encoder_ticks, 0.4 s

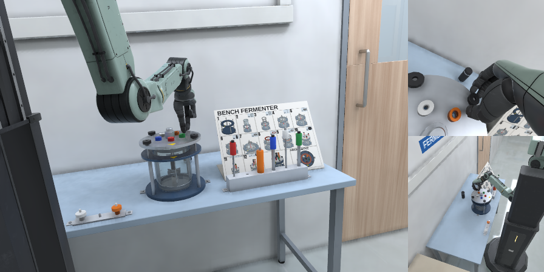R joints -62 10 98 8 -71 -13, 300 514 220, 0 0 -100, 26 97 0, 29, tips 19 30 149, 31 79 150, 8 77 150, -13 48 79. Torso joints 824. Base. Camera 195 -532 439, 17 96 -24, 98 -19 -8
1342,2158,3158,2143,1238,1897,29,19,30,149,31,79,150,8,77,150,-13,48,79,824,0,0,2048

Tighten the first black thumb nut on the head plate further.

1342,2157,3157,2143,1242,1897,8,19,38,149,31,75,150,9,72,150,-13,48,79,824,0,0,2048
